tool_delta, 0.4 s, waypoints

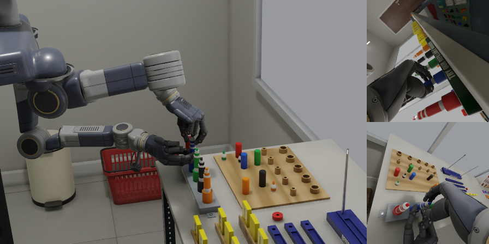R -4 783 1625, 0 100 -1, 94 0 -34, 16, tips 15 32 124, 24 62 126, 6 63 125, -10 43 56, -22 42 51. L -8 835 1623, 100 5 8, -8 0 100, 12, tips 15 -33 124, 23 -60 125, 6 -61 125, -10 -43 56, -22 -41 51. Base. Camera 905, -2 41 91, 100 4 0

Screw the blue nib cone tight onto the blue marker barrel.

R496501500501501403503t500498500i500502500m500501500r500498508l501498507 L500499500500500500488t502482494i499508497m499509496r500501500l501500500 B500500500
